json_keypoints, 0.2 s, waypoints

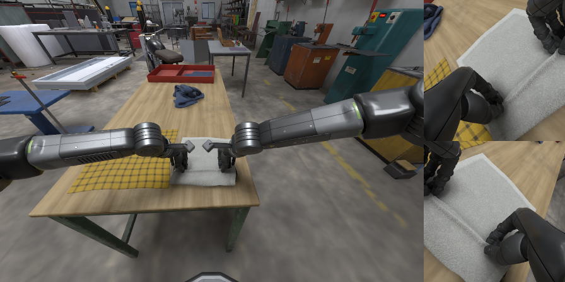R 507 -46 823, -16 7 -98, 96 22 -15, 0, tips 18 36 125, 21 52 126, 8 51 125, -12 47 122, -27 49 109. L 507 108 822, -16 -7 -98, -96 23 14, 0, tips 16 -37 125, 22 -52 126, 7 -51 126, -13 -47 122, -28 -49 109. Base. Camera 167 0 1269, 74 -1 -67, -1 -100 0
{"right": {"points": [526.9, -54.4, 940.8, 497.3, -48.5, 824.2, 517.1, -43.9, 821.2], "thumb": [17.5, 36.1, 125.1], "index": [21.2, 52.5, 126.2], "middle": [8.2, 50.6, 125.3], "ring": [-12.5, 47.2, 121.9], "little": [-27.2, 48.8, 108.7]}, "left": {"points": [526.0, 116.5, 940.5, 497.2, 110.5, 823.8, 516.5, 105.9, 821.0], "thumb": [16.4, -36.9, 124.9], "index": [21.9, -52.3, 126.3], "middle": [6.7, -51.0, 125.9], "ring": [-12.6, -46.7, 121.9], "little": [-27.8, -49.4, 109.3]}, "base": [0.0, 0.0, 0.000]}

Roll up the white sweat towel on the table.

{"right": {"points": [533.8, -55.0, 946.9, 495.4, -48.9, 832.9, 514.4, -44.5, 828.5], "thumb": [21.6, 80.4, 99.6], "index": [18.7, 26.3, 112.6], "middle": [4.8, 38.4, 118.1], "ring": [-12.5, 47.1, 121.9], "little": [-27.2, 48.9, 108.7]}, "left": {"points": [532.8, 117.0, 946.6, 495.2, 111.0, 832.3, 514.2, 106.4, 828.1], "thumb": [21.5, -80.7, 99.5], "index": [18.1, -24.5, 111.9], "middle": [4.9, -37.9, 118.2], "ring": [-12.5, -46.5, 121.9], "little": [-27.7, -49.3, 109.3]}, "base": [0.0, 0.1, 0.000]}
